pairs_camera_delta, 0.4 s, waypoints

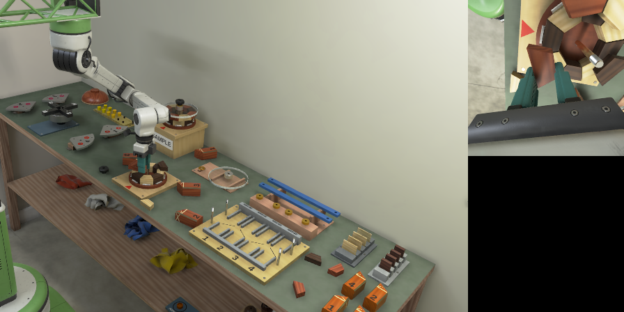R -366 48 1971, -10 87 48, 32 -43 84, 29. Base. Camera 1126, 10 -87 -48

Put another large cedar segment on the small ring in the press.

position x=-1 y=+3 z=+2 rotation rx=+0.0 ry=-0.3 rz=-0.1 grip=-16
